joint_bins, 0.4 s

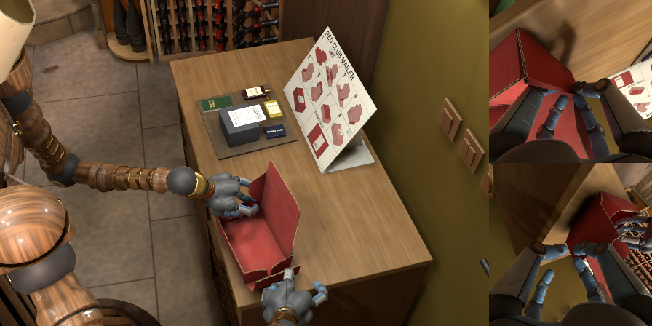R joints 78 77 -123 111 105 -18 -58, 620 -242 902, 42 68 -61, 19 59 79, 22, tips 0 -21 179, 20 0 178, 0 20 179, -69 0 179. L joints 79 17 -116 120 -12 -78 -35, 633 75 869, 70 -1 -71, -16 97 -17, 21, tips 0 20 178, 21 0 179, 0 -21 179, -19 3 178. Torso joints 411. Base. Camera 224 -901 2329, 24 59 -77, 93 -38 0

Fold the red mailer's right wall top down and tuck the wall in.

149 79 138 102 167 103 31 29 128 129 128 128 128 128 128 128 128 140 128 127 128 128 128 128 128 128 128 7 128 129 129 128 128 128 128 128 128 127 127 128 128 128 128 128
